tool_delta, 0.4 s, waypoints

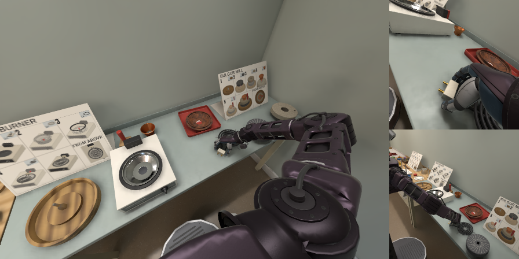R 147 616 380, -18 94 -27, -83 0 56, 54, tips 12 7 105, 18 73 106, 3 75 105, -11 75 102, -23 74 92. Base. Head -29 49. Camera 635, 0 75 66, 100 0 0

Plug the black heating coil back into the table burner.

R500500502500500500502t500499500i500499500m500497500r500497500l500500499 B500500500 E500500
